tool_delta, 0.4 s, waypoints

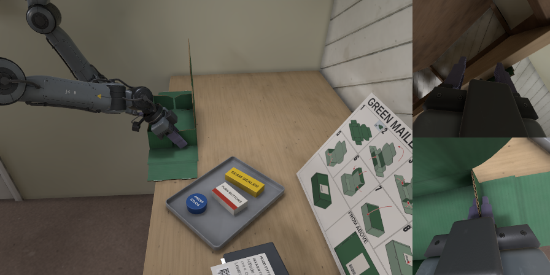R -97 614 810, 56 83 4, 5 1 -100, 7. L -240 685 1150, 95 32 5, 20 -73 66, 62. Base. Camera 1455, -2 59 80, 100 3 0

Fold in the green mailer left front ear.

R496501502500501500493 L498500521499499493503 B500500500
